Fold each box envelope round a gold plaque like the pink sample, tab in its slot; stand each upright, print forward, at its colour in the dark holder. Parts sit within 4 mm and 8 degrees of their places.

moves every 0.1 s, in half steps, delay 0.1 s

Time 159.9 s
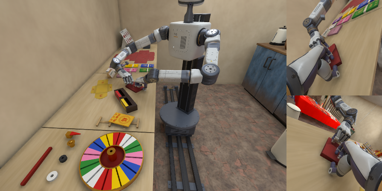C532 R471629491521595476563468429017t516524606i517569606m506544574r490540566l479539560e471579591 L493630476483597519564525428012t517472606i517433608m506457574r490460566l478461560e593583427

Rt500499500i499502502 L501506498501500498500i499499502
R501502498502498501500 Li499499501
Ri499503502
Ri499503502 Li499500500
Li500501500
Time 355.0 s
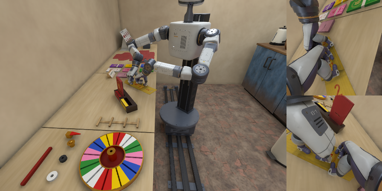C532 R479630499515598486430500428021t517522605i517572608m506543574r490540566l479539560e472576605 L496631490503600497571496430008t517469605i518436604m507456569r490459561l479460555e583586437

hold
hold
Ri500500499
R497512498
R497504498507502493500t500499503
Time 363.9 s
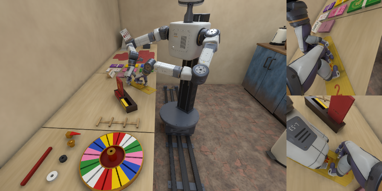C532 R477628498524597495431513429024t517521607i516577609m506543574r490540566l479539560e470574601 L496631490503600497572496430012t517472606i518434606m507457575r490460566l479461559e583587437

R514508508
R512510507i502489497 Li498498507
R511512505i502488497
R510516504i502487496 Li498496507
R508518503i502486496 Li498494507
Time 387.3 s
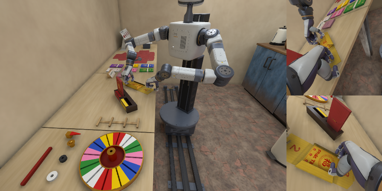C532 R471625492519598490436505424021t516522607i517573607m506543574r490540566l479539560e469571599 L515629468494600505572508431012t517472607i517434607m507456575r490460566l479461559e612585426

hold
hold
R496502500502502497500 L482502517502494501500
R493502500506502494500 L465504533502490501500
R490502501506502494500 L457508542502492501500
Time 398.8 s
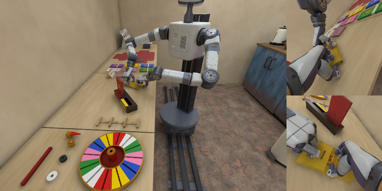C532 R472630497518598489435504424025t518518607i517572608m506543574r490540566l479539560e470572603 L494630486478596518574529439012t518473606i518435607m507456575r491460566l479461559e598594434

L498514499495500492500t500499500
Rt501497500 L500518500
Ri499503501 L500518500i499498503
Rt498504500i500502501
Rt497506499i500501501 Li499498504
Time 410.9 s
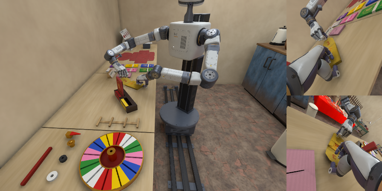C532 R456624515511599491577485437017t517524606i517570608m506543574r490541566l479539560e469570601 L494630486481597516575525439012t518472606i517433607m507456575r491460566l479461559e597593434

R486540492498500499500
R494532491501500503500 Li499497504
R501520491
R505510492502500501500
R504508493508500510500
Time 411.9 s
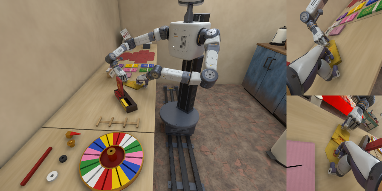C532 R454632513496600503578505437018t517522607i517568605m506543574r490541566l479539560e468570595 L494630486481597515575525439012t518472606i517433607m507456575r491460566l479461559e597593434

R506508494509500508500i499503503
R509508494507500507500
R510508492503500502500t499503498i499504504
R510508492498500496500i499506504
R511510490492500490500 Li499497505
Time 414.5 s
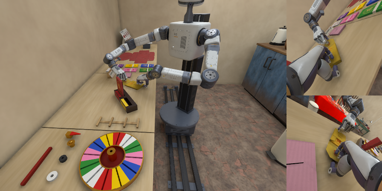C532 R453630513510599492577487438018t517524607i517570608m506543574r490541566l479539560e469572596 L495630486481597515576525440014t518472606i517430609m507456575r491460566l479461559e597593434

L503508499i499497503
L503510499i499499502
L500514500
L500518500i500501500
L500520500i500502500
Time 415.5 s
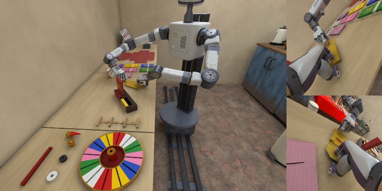C532 R453630513510599492577487438018t517524607i517570608m506543574r490541566l479539560e469572596 L495630486480597515576525440014t518472606i517430608m507456575r491460566l479461559e598594434

hold
Li500505501
hold
hold
Li500502502
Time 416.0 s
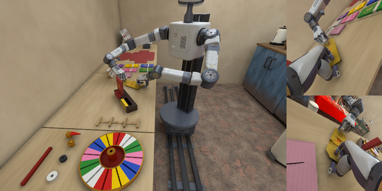C532 R453630513510599492577487438018t517524607i517570608m506543574r490541566l479539560e469572596 L495631486480597515576525441011t518472606i518435607m507456575r491460566l479461559e598594434

hold
Li500501502
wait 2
L502516501i500500502
L501514503
L500514504i499499503
L498514503i499499503
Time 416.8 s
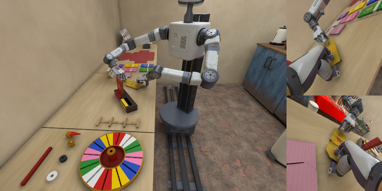C532 R453630513510599492577487438018t517524607i517570608m506543574r490541566l479539560e469572596 L495631486481597515577525441011t518472606i518436607m507456575r491460566l479461559e597594434

L497514505i499498503
hold
Li499496504
Li499495504
Li498494505
Li498493505
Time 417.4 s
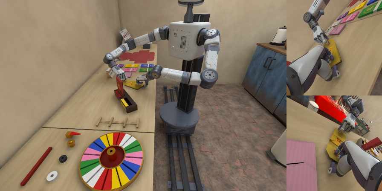C532 R453630513510599492577487438018t517524607i517570608m506543574r490541566l479539560e469572596 L494631486481597515576525440010t518472606i518437606m507456575r491460566l479461559e597594434

R498502499 Li498492505
R498508496497498498500
R499512494496496495500 Li498491505
R503512492
R506506490 Li498491506
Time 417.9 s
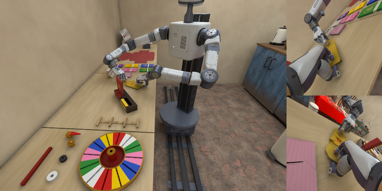C532 R453631512512599490578485439018t517524606i517570608m506543574r490541566l479539560e469573595 L494631486481597515576525440011t518472606i518435607m507456575r491460566l479461559e597594434

R510500492498500496500
R509494494494500494500 Li498493505
R506486494494500494500
R504480493496500495500
R506478490499500494500
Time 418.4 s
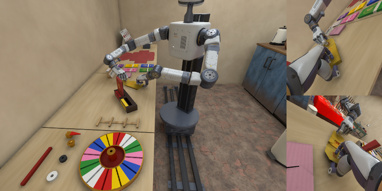C532 R455629511515598487577480440018t517524607i517570608m506543574r490541566l479539560e469574595 L494630487480597515576525440013t518472606i517432608m507456575r491460566l479461559e597594434

R511478486499500494500 Li499496504
R516478482498500496500
R520478479496500495500
R525482475 Li499497504
R527484472496500495500e498496492
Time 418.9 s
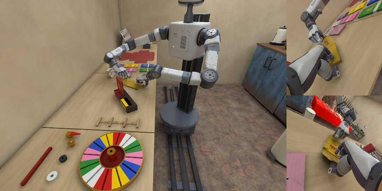C532 R460623507519597485576476440018t517524607i517570608m506543574r490541566l479539560e469573595 L494630487480597515576525440013t518472606i517432608m507456575r491460566l479461559e597594434

R527484472495500492500e497496489 Li499498504
R527482472491500487500
R526480474484500481500
R526478474476500471500t499500500
R528480475471500460500 Li499498503
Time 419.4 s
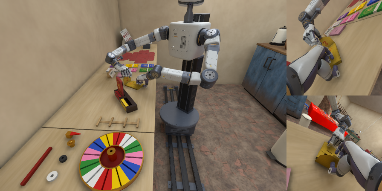C532 R467618500529593477573463443019t517523607i517570608m506544574r490541566l479539560e469574593 L494630487480597516576525440012t518472606i517433608m507456575r491460566l479461559e597594435

R529488476469500459500t499501499
R529502476473500467500 Li499498503
R528514478480500476500 Li499499503
R522520480487500483500
R512524489493500489500e517532485
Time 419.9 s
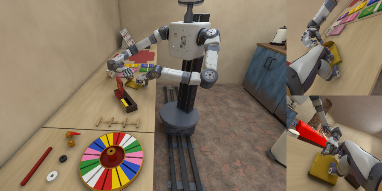C532 R476616493553574458558433455018t516524606i517570608m506544574r490541566l479539560e474585590 L494630487480597515576525440012t518472606i517433608m507456575r491460566l479461559e597594435

R498524499498500496500
R486526508502500501500
R480524513506500506500 Li499499503
R479524515508500510500 Li499500502
R479526515512500515500t501496501
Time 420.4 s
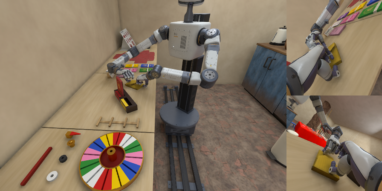C532 R474621494553574458558432455015t516527605i517570608m506544574r490541566l479539560e476589588 L494630487480597515576525440012t518472606i517433608m507456575r491460566l479461559e597593435

R481526512514500518500
R484520511518500523500t501496501
R487516509522500528500
R486516510528500534500t500497501
R485518509527500536500
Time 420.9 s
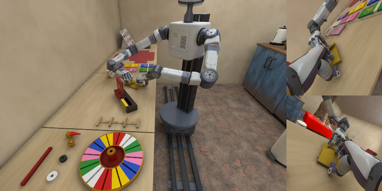C532 R469627498534590474571457445018t517523606i517570608m506544574r490541566l479539560e473583590 L494630487480597515576525440012t518472606i517433608m507456575r491460566l479461559e597593435

R482518510e490476505 Li500500502
R485518509502500504500
R490516505t500499501 Li500501502
R499512497498500496500t500501500
R505510496499500494500
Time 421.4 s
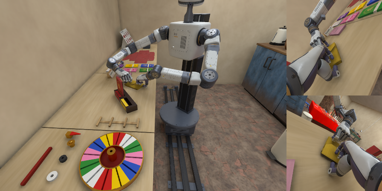C532 R467629500526594479575467442019t517522607i517570608m506544574r490541566l479539560e472580591 L494630487480597515576525440012t518472606i517433608m507456575r491460566l479461559e596594435

R507508493497500493500t499501500
R510506492
R511504490
R510504492t500502499
R507502493t500502499i499501500 Li500501502
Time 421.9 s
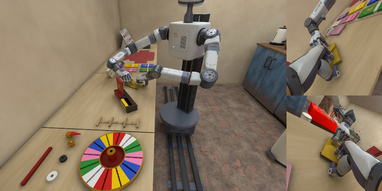C532 R468629499527594478574465442019t516523607i517570608m506544574r490541566l479539560e472581590 L494630487480597515576525440012t518472606i517434608m507456575r491460566l479461559e596594435

hold
hold
hold
hold
R500494500495500492500
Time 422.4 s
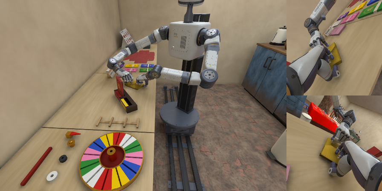C532 R469629498528594478574465442018t516524606i517571608m506544574r490541566l479539560e472581590 L494630487480597515576525440012t518472606i517434608m507456575r491460566l479461559e596594435

R499484502490500486500
R499468502488500485500
R504458500491500487500t501502500i500499500
R512454496498500496500t500501500
R518460494504500505500t500499500
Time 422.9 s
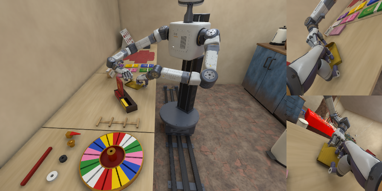C532 R470621498536589472570455445017t517525606i517570608m506544574r490541566l479539560e472581592 L494630487480597515576525440012t518472606i517434607m507456575r491460566l479461559e596594435

R513474494t500499500
Li499501503
R498500499
hold
hold
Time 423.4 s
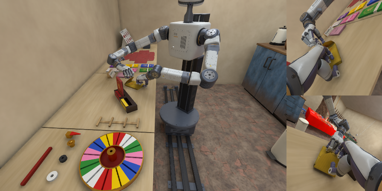C532 R472617498533590474571457444018t517524606i517570608m506544574r490541566l479539560e471579593 L494630487480597515576525440011t518472606i517434608m507456575r491460566l479461559e596594435

Li499500503
hold
R499502497
Li499500502
hold
hold
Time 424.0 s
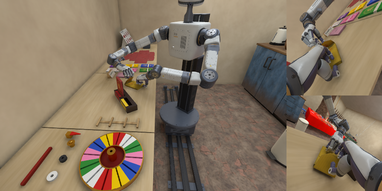C532 R472617498533590474571457444018t517524606i517570608m506544574r490541566l479539560e471579593 L494630487480597515576525440012t518472606i517434608m507456575r491460566l479461559e596594435

Li499499502
R498500496502500501500
R495498485506500506500
R490496475510500511500e490478470
R486504470512500515500
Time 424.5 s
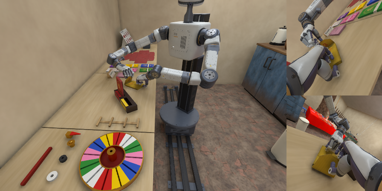C532 R471617496531592476572460443018t517524606i517570608m506544574r490541566l479539560e471579592 L494630487480597515576525440012t518472606i517434607m507456575r491460566l479461559e596594435

R486512473514500518500
R491522485515500521500
R493522496517500522500
R492520505516500519500
R489514507513500517500
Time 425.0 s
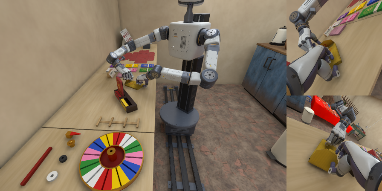C532 R468621493514599490578483439018t517524606i517570608m506544574r490541566l479539560e469573585 L494630487480597515576525440012t518472606i517434607m507456575r491460566l479461559e596594435

R486510510509500513500
R482502514 Li499500503
R474492519
R469486523m500500501
R464486527
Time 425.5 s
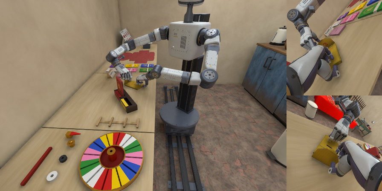C532 R463620497508599493578490439018t517524606i517570608m506544574r490541566l479539560e468571587 L494630487480597515576525440012t518472606i517434608m507456575r491460566l479461559e596594435

R460492529e495486511
R458502530
R459510531499500497500
R469518530498500496500
R476524530498500496500
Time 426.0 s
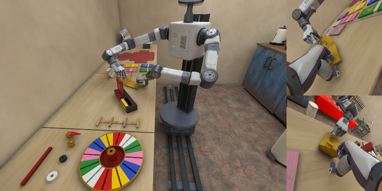C532 R454620504509599493578488439018t517524606i517570608m506544575r490541566l479539560e468570589 L494630487480597515576525440012t518472606i517434608m507456575r491460566l479461559e597593435

R485528528498500496500
R490530527498500496500
R494532525498500496500
R499534521498500496500
R501532513500500500500
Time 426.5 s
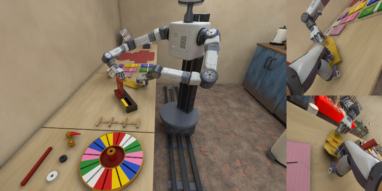C532 R452628512513599490578484439018t517524606i517570608m506544575r490541566l479539560e469574594 L494630487480597515576525440012t518472606i517434608m507456575r491460566l479461559e597593435

R505530508 Li499499503
R507518500
R508510495502500501500
R509510494508500510500
R506512494516498519500e494480501
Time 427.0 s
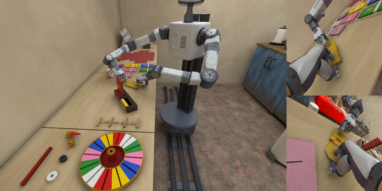C532 R453632512509599492578488439017t517524606i517570608m506544575r490541566l479539560e470575595 L494630487480597515576525440012t518472606i517434608m507456575r491460566l479461559e597593435

R505512496518498523500i500501500
R503510495518500521500t501499501
R503510495512500515500
R505510496508500510500t500500501
R502510497506500506500i499503503
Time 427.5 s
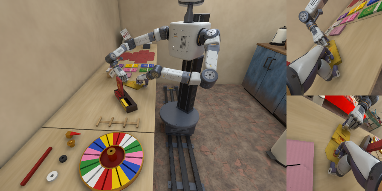C532 R454632512495600503579506439018t517523607i518568605m506544575r490541566l479539560e469571594 L494630487480597515576525440012t518472606i517434608m507456575r491460566l479461559e596594435

R501510498i499505504
hold
Rt500501499i499506504 Li500499502
Ri499506504
Ri498507505
R501512498498500496500
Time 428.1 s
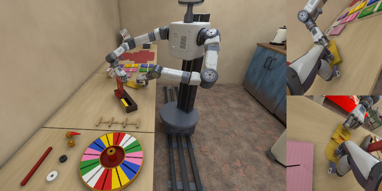C532 R454632512493600505578508439017t517523607i518568606m506544575r490541566l479539560e468570594 L494630487480597515576525440012t518472606i517434608m507456575r491460566l479461559e596594435

R502514497495500492500t499501499i498508505
Li499500502
R506514494i498509504
R507512493503498502500
R507512493504498505500i498510505
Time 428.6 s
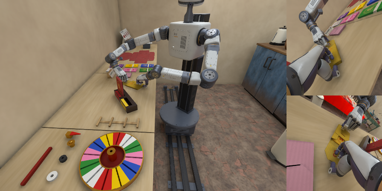C532 R454632512497600502579504438017t517524606i517568607m506544575r490541566l479539560e469571594 L494630487480597515576525440012t518472606i517434607m507456575r491460566l479461559e596594435

R507512493
R510512492502500501500i498511505
hold
Li499499503
Ri498512504
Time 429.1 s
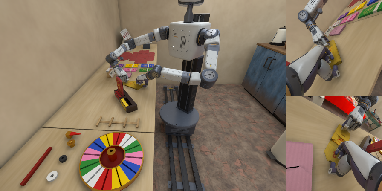C532 R455632511495600503579505438017t516523606i517568607m506544575r490541566l479539560e469571594 L494630487480597515576525440012t518472606i517434607m507456575r491460566l479461559e596594435

hold
hold
Rt501501499i498511504
hold
Rt501501500
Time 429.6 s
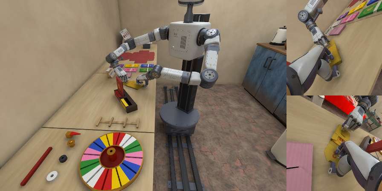C532 R455632511495600503579505439018t516524606i517570607m506544575r490541566l479539560e469571594 L494630487480597515576525440012t518472606i517434607m507456575r491460566l479461559e597594435

R506514494501500498500
R507514493498500496500
R507514493495500492500
R506514494495500490500
R505514496493500489500t500501500i498509504
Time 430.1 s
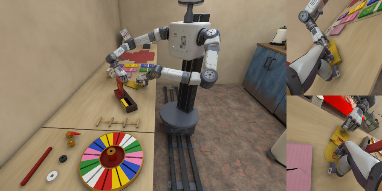C532 R456632511499600500579500438019t517524606i517572608m506544575r490541566l479539560e469572594 L494630487480597515576525440012t518472606i517434607m507456575r491460566l479461559e597594435

R505514496493498489500i499507503 Li499499504
R503516495495498492500t500503500i500498500m500500499l500500499
R503516495499500497500t500506499i501492497m500500497r500500498l500500498
R502508497510500511500t500510498i502487495r500500497l501500497 Li499499503
R500498500520500524500t501513498i502487495m500500497
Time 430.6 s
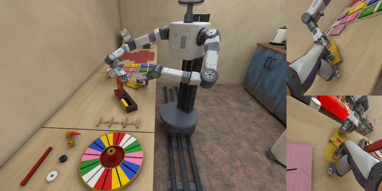C532 R456632510504600496579494438017t517524605i517570607m506544573r490541565l478539558e469573594 L494630487480597515576525440012t518472606i517434608m507456575r491460566l479461559e597594435

R491490504512500515500t500497502i499502501m500500502r500500502l500500502
R482486510494500494500t500492503i499507503m500500502r500500502l500500502 Li499498503
R479496515485500479500
R481504512483500475500t500496501m500500501r500500501l500500501e505512503
R487506506487500483500
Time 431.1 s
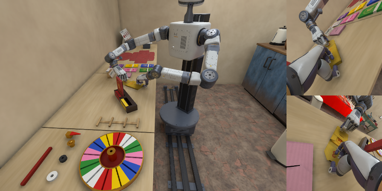C532 R454630512502600498579497439017t517525606i517570607m506544574r490540565l479539559e469572595 L494630487480597515576525440012t518472606i517434608m507456575r491460566l479461559e597594434

hold
hold
hold
R498502499 Li499498502
R498504499499500497500
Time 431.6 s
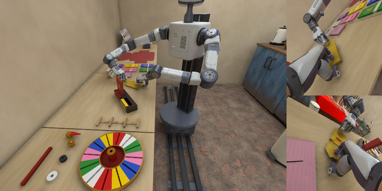C532 R453631513509599492578488439018t517524607i517570608m506543574r490540566l479539560e469573595 L494630487480597515576525440012t518472606i517434608m507456575r491460566l479461559e597593435

R501508498498500496500
R505510496497498493500 Li499498503
R508508491
R511504490
R510498492498500496500
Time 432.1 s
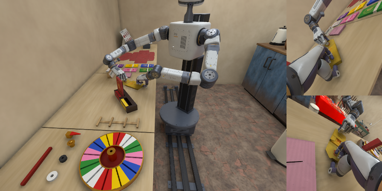C532 R454631512513599491578484440018t517524606i517570608m506543574r490540566l479539560e470575594 L494630487481597515576525440012t518472606i517434607m507456575r491460566l479461559e597594435

R506492494495500492500
R504484493495500492500
R505480492496500495500
R509476489496500495500
R513476487 Li499498504
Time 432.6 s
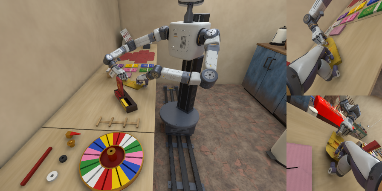C532 R456628510517598487578479441018t517524606i517570608m506543574r490540566l479539560e470575594 L494630487481597515576525440012t518472606i517434607m507456575r491460566l479461559e597594435

R516478482498500496500
R521480478498500496500
R523482474496500495500
R527484472496500495500e499496494
R527484472494500491500
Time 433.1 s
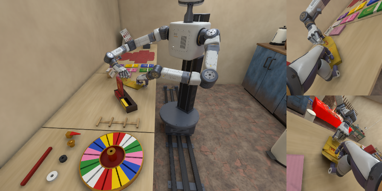C532 R461622506520597485577475441018t517524607i517570608m506543574r490540566l479539560e470574594 L494630487480597515576525440012t518472606i517434608m507456575r491460566l479461559e597594435

R527480472490500486500
R528478475483500478500
R528478475475500468500
R528484475471500460500
R529490476471500460500
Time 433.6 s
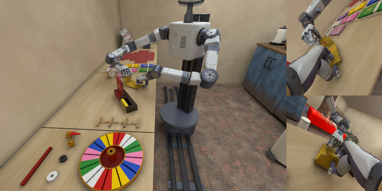C532 R470616498537588472570453447019t517523607i517570608m506544574r490540566l479539560e472580591 L494630487480597515576525440012t518472606i517434608m507456575r491460566l479461559e597594435

R529504476476500466500
R525516478483500475500
R521522482489500484500
R511522490494502491500
R494524501
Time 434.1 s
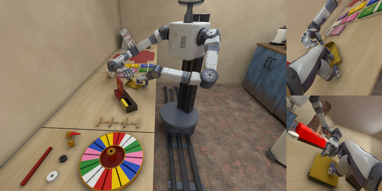C532 R477617493555572458557431456018t517523607i517570608m506544574r490540566l479539560e475588588 L494630487480597515576525440012t518472606i517434608m507456575r491460566l479461559e597593435

R485524509501500503500
R480524513505500508500
R480524513510500511500
R480524513514500516500
R481522512516500519500
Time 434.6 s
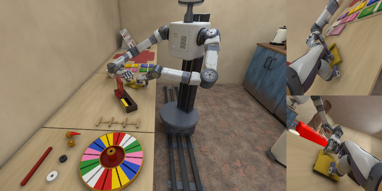C532 R474622495553575459559433454017t517525606i517570608m506544574r490540566l479539560e476589588 L494630487480597515576525440012t518472606i517434608m507456575r491460566l479461559e597593435

R485518509519500526500
R486514508522500528500
R486514508522500528500
R485514509518500523500
R489512507508500510500
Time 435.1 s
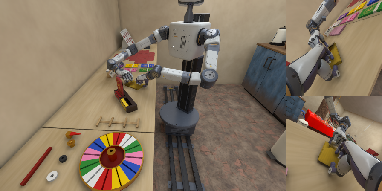C532 R469627498533591475572459444018t517524606i517570608m506544574r490540566l479539560e472582590 L494630487480597515576525440012t518472606i517434608m507456575r491460566l479461559e597594435

R493510503498500496500
R498508499
R502506497496500495500
R506504494 L502514501499498497500
R507504493i500499500 Li499497503
